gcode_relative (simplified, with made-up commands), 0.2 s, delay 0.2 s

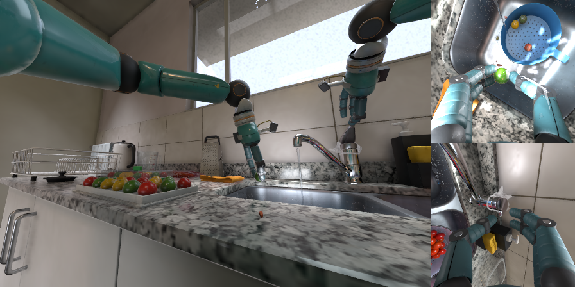R 717 -111 373, 82 0 -57, 57 -1 82, 21, tips 0 -20 145, 12 19 147, -12 19 147. L 592 134 205, 30 -15 -94, -88 -42 -22, 21, tips 0 18 145, 12 -18 146, -12 -20 147. Base. Head 29 -9. Camera 165 41 227, 86 48 15, 49 -87 0

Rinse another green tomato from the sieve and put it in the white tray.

T1 G91 G1 X0.0 Y0.0 Z0.0 A0.0 B0.0 C0.0 S21.8
T2 G91 G1 X-26.4 Y37.7 Z9.6 A0.9 B2.3 C0.9 S5.2
T2 M100 (index) 0.0 1.1 -0.1
